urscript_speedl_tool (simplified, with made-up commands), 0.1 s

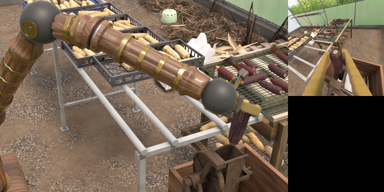R 335 721 1152, 43 55 72, 82 8 -56, 55. Camera 1923, 0 51 86, 100 0 0

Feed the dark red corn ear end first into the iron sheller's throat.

speedl(in_tool([-0.096, 0.000, 0.039, -0.04, 0.12, 0.08]), a=5)
rq_move(172)
